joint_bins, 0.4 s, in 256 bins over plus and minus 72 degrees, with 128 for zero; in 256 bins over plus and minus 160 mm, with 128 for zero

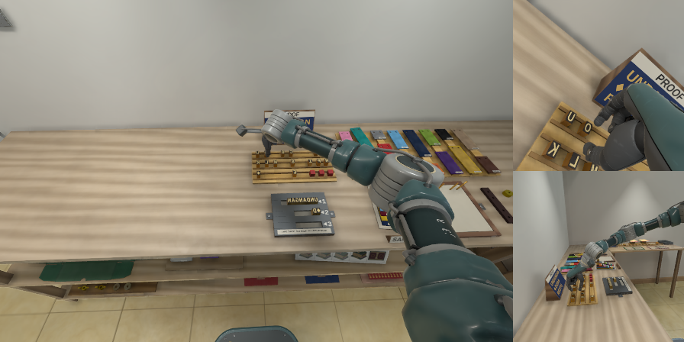R joints 66 25 -80 70 40 -58 55, 698 -74 61, -1 0 -100, 100 -1 -1, 14, tips 15 27 124, 15 67 125, 6 43 74, -10 40 66, -21 39 60. Torso joints 735. Base. Camera 131 -6 650, 62 -3 -78, -5 -100 0

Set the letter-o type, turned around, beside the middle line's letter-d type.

128 127 128 126 128 129 127 36 128 128 128 128 128 128 128 128 128 128 128 128 128 128 128 128 128 128 128
